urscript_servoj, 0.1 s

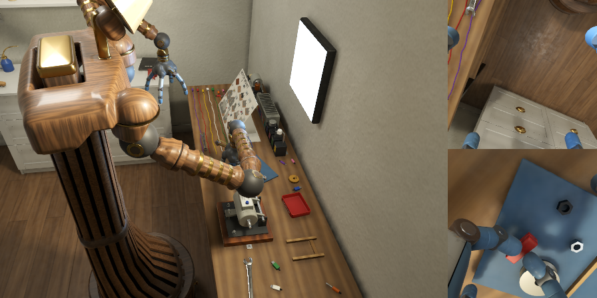R joints 21 59 -98 97 58 -86 87, 561 64 858, 0 0 -100, 99 -13 0, 9, tips 0 -15 163, 115 0 177, 0 14 163, -116 0 177. L joints 107 124 -111 139 100 -52 83, 330 530 1126, 0 0 -100, -49 -87 0, 195, tips 0 110 179, 110 0 179, 0 -110 179, -110 0 179. Torso joints 446. Base. Camera 11 -1200 2166, 28 71 -64, 94 -34 2
servoj([0.3591, 1.0312, -1.7142, 1.6945, 1.0188, -1.5097, 1.5172]) # right
rq_move(243) # right
set_thumb([0.000, -0.015, 0.163]) # right
set_index([0.115, 0.000, 0.177]) # right
set_middle([0.000, 0.014, 0.163]) # right
set_ring([-0.116, 0.000, 0.177]) # right
servoj([1.8667, 2.1652, -1.9415, 2.4314, 1.7492, -0.8991, 1.4514]) # left
rq_move(0) # left
set_thumb([0.000, 0.110, 0.179]) # left
set_index([0.110, 0.000, 0.179]) # left
set_middle([0.000, -0.110, 0.179]) # left
set_ring([-0.110, 0.000, 0.179]) # left
set_torso([0.446])
set_base([0.000, 0.000, 0.0000])

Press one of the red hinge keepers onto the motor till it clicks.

servoj([0.3944, 1.0628, -1.7269, 1.7307, 1.0537, -1.5070, 1.4386]) # right
rq_move(255) # right
set_thumb([0.000, -0.008, 0.158]) # right
set_middle([0.000, 0.004, 0.155]) # right
servoj([1.8682, 2.1675, -1.9381, 2.4322, 1.7527, -0.8999, 1.4502]) # left
set_torso([0.445])
set_base([0.000, 0.000, -0.0001])
